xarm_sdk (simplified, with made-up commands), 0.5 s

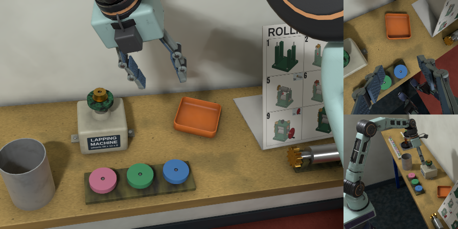R 567 45 263, 8 -42 -90, -44 -83 34, 68. Base. Camera 79 267 697, 63 -33 -71, -39 -92 8
arm.set_servo_cartesian([567.4, 45.4, 263.4, 159.3, -14.7, -22.4])
arm.set_gripper_position(421)
base.move(0.0, 0.0, 0.0)

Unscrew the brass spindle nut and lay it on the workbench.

arm.set_servo_cartesian([626.3, 89.6, 251.1, 181.2, -13.5, -82.0])
base.move(-0.2, 0.0, 0.0)
